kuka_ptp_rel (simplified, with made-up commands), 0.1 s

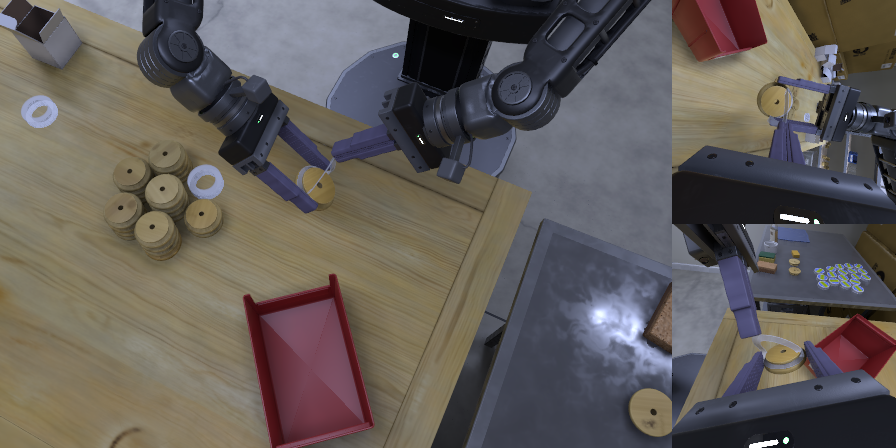R joints 15 52 33 69 2 59 -104, 637 4 227, 3 74 -68, 95 19 25, 68. L joints 9 25 11 105 45 39 -33, 586 27 260, 31 -76 -58, -9 -63 78, 0. Torso joints 541. Camera 936 201 959, -32 -18 -93, -44 90 -2

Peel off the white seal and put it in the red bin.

R: GRIP(58.5)
L: PTP_REL {A1 0.25, A2 0.98, A3 0.02, A4 -2.29, A5 0.02, A6 1.59, A7 0.37}
L: GRIP(0.1)
